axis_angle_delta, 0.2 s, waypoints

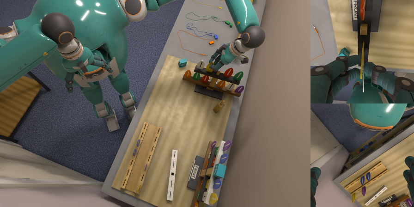R 263 -15 380, 0 0 -100, -19 98 0, 126, tips 0 -75 146, 12 74 147, -12 74 147. L 318 482 228, -28 -21 -94, 70 -72 -4, 4, tips 0 11 145, 12 -11 147, -12 -10 147. Base. Camera 664 57 985, -34 15 -93, 41 91 -1

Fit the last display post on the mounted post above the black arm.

right position: 0.0 0.0 0.0
left position: 0.3 0.0 3.3; rotation: 0.47 -0.67 0.57 1.8; gripper: 3.7; thumb: 0.0 1.9 0.0; index: 0.0 -1.9 0.0; middle: 0.0 -1.9 0.0
base: 0.0 0.0 0.0
